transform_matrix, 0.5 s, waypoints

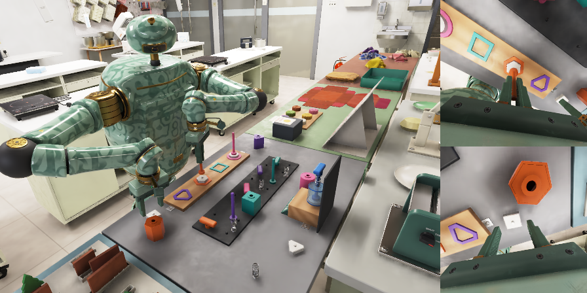R 308 -285 45, -15 3 -99, -18 -98 0, 55. L 324 -50 110, 0 0 -100, 32 -95 0, 9. Base. Camera 917 -719 616, -53 71 -46, 82 58 -5
right matrix: 0.973 -0.175 -0.150 0.308 -0.173 -0.985 0.027 -0.285 -0.153 0.000 -0.988 0.045; gripper: 0.055
left matrix: 0.949 0.316 0.004 0.324 0.316 -0.949 0.000 -0.050 0.004 0.002 -1.000 0.110; gripper: 0.009
base: 0.000 0.000 0.000

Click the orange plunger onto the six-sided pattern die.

right matrix: 0.973 -0.175 -0.150 0.309 -0.173 -0.985 0.027 -0.285 -0.153 -0.001 -0.988 0.025
left matrix: 0.949 0.316 0.004 0.324 0.316 -0.949 0.000 -0.049 0.004 0.002 -1.000 0.085; gripper: 0.000
